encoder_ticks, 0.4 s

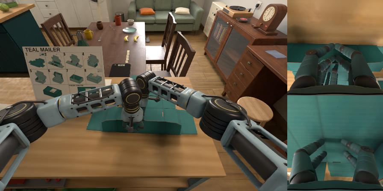R joints 70 0 -83 47 77 -72 -134, 558 31 20, 3 19 -98, -100 2 -2, 38, tips 19 -33 130, 19 21 128, -19 31 131, -19 -31 130. L joints 68 25 -81 98 71 -92 -19, 431 45 70, -1 0 -100, 2 100 0, 0, tips 19 5 130, 19 -8 130, -19 -7 130, -19 7 130. Torso joints 734. Base. Head 0 47. Camera 130 -1 595, 68 0 -73, 0 -100 0
2840,2053,1108,2583,2923,1224,527,38,19,-33,130,19,21,128,-19,31,131,-19,-31,130,2819,2329,1124,3168,2850,996,1826,0,19,5,130,19,-8,130,-19,-7,130,-19,7,130,734,0,0,2048,2049,2582

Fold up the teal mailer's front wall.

2827,2045,1112,2556,2932,1235,505,45,19,-31,131,19,31,131,-19,30,131,-19,-30,131,2808,2600,1147,3497,2801,1000,1879,10,19,13,131,19,-12,131,-19,-13,131,-19,12,131,733,0,0,2048,2049,2582
